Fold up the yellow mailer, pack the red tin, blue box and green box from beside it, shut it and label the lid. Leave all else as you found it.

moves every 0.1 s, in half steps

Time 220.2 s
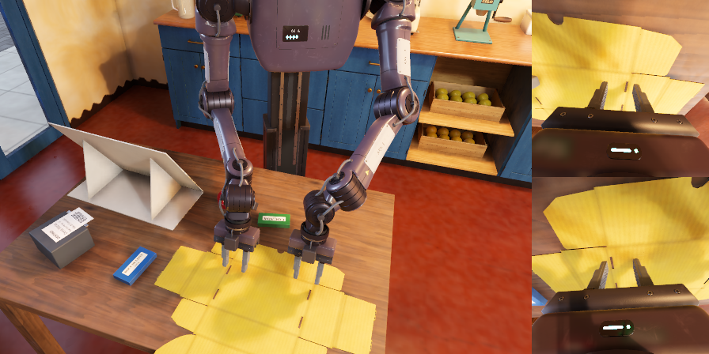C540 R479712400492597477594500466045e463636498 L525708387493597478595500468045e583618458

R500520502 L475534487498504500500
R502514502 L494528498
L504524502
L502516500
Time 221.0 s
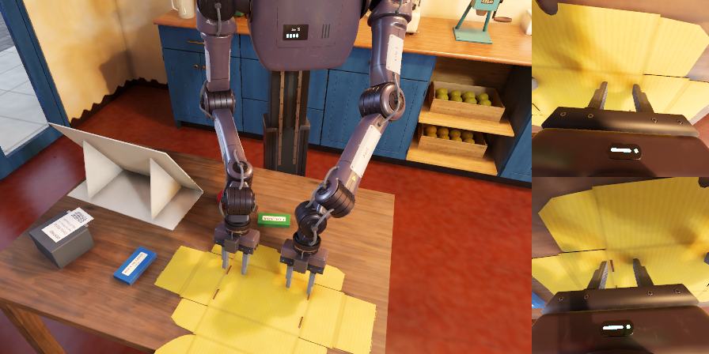C540 R479713400492597477594500466045e464636497 L522713386492597477594500466044e574616456

R516514511502486500500 L523512531500486500500
R527514519502480500500 L536514551502480500500
R535512525500476500500 L544512562502476500500
R539514526502474500500 L547512566502474500500
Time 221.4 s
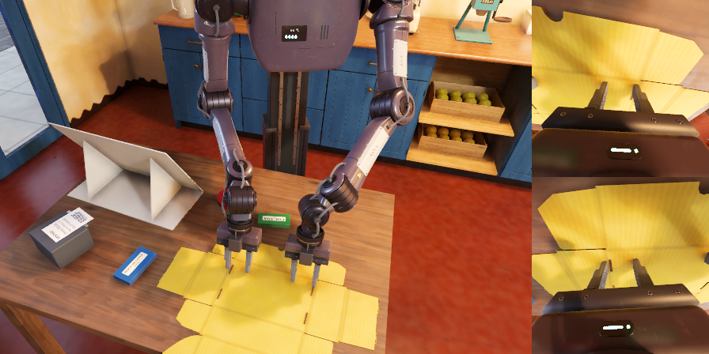C540 R482713401494597475598500478045e462636499 L527713392494597475598500479045e585622463

R539514527502472500500 L547512566504474500500
R539514527504472500500 L542512562504474498500e540518541
R537514523504474500500 L540512561504474498500e538514541
R537514521502474500500 L538512561504476500500
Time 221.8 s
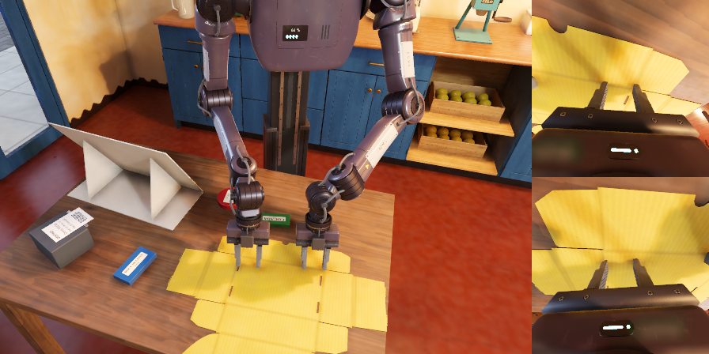C540 R489713405499597475600500497045e462636501 L535713404499597474600500498045e596627473

R539512521502474500500 L538512559504478500500
R535512521502478500500 L534512553504480500500
R531512517502482500500 L528512543504482500500
R521512513 L519512529
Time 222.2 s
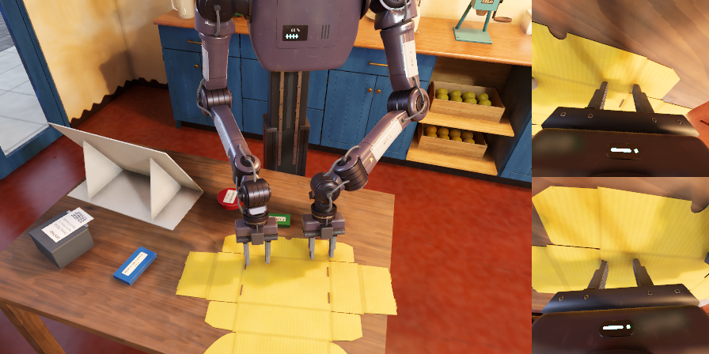C540 R495713407503597475599500512044e461636501 L541713413503597474599500512045e602628481

hold
hold
R506512508502498500500
L506512512502498500500
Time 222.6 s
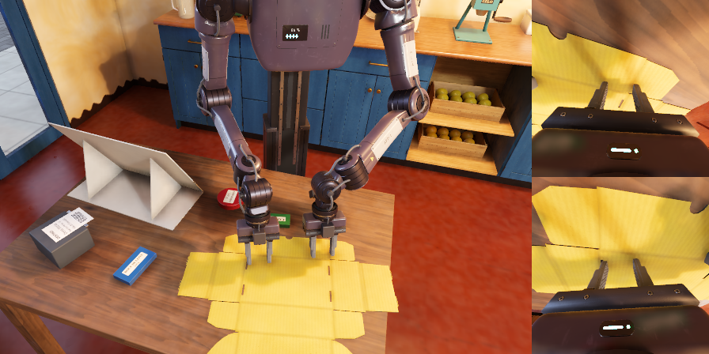C540 R496713407503597475599500513045e461636501 L541713413503597475599500513045e602629481

R508512510502496500500 L509512522502496500500
R513512514502494500500 L509512534
R515512515 L510512540504496500500
R515512515502496500500 L510512542504494500500
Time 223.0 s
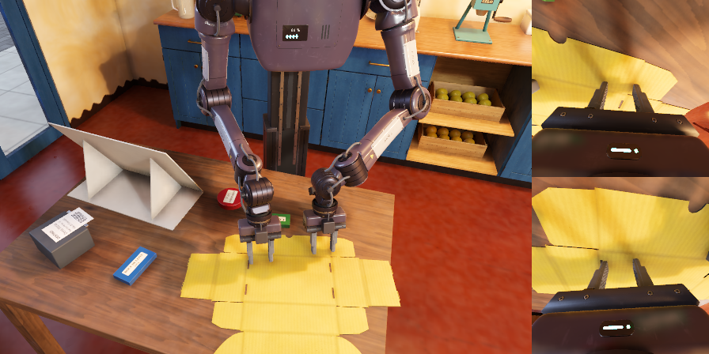C540 R497713408504597475599500516044e461636502 L542713417504597475599500516045e604629484

R515512513502494500500 L510512542
R515512513502494500500 L508512544504496500500
R517512513502496500500 L508512544504494500500
R517512513502496500500 L508512542
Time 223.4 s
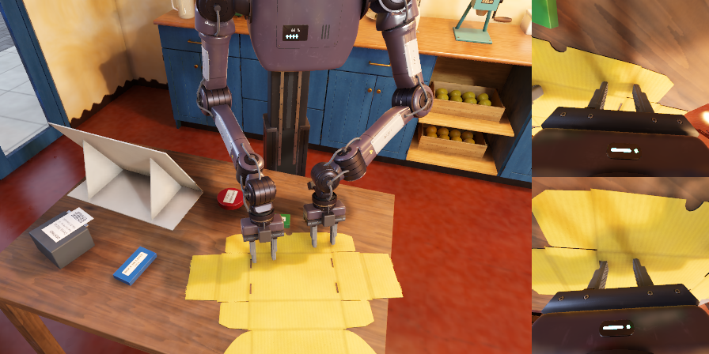C540 R500713409505597476598500520045e461636502 L543713424505597474598500520045e607629488

R517512513500496500500 L506512540504496500500
R516512511500496500500 L506512540504496500500
L503512532
R508512508
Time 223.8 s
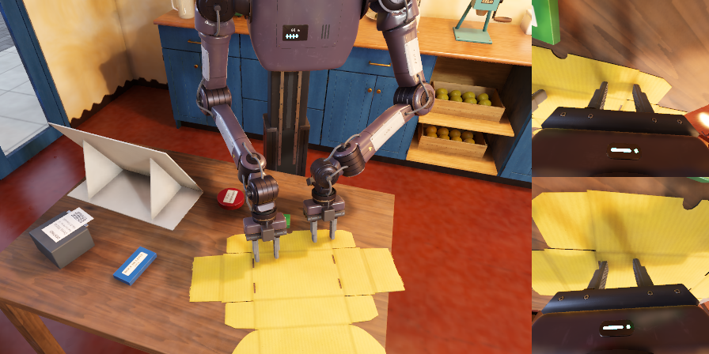C540 R501713410505597476598500522045e460636502 L543713428506597475598500522045e609629490

hold
hold
L499512522
L495512530
L491512538
